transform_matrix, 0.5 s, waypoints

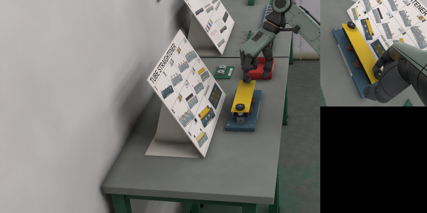R 513 -117 936, 0 0 -100, 71 71 1, 28, tips 20 25 148, 20 93 150, 8 53 89, -13 48 80. Base. Camera 36 1573 1749, 41 -79 -46, -91 -41 -11
matrix: -0.706 0.708 0.004 0.513 0.708 0.706 0.004 -0.117 0.000 0.006 -1.000 0.936; gripper: 0.028; thumb: 0.020 0.025 0.148; index: 0.020 0.093 0.150; middle: 0.008 0.053 0.089; ring: -0.013 0.048 0.080
base: 0.000 0.000 0.000

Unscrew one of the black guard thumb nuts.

matrix: -0.704 0.710 0.009 0.535 0.710 0.704 0.012 -0.146 0.002 0.015 -1.000 0.937; gripper: 0.023; thumb: 0.020 0.026 0.148; index: 0.019 0.084 0.150; ring: -0.013 0.048 0.079
base: 0.000 0.000 -0.001
